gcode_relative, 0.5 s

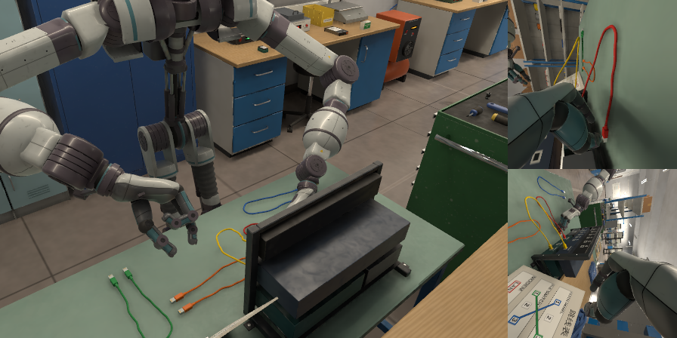R 671 -401 1126, 76 4 -65, -1 100 5, 13, tips 21 34 153, 23 82 155, 9 54 92. L 617 54 803, 79 -16 -59, 16 99 -5, 12, tips 21 -35 153, 23 -81 155, 9 -54 93. Base. Camera 1205 -675 1710, -63 54 -57, 63 78 4

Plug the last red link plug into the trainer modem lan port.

T1 G91 G1 X0.0 Y0.0 Z0.0 A0.0 B0.0 C0.0 S12.8
T2 G91 G1 X9.4 Y1.6 Z-23.2 A0.0 B0.0 C-0.8 S12.4
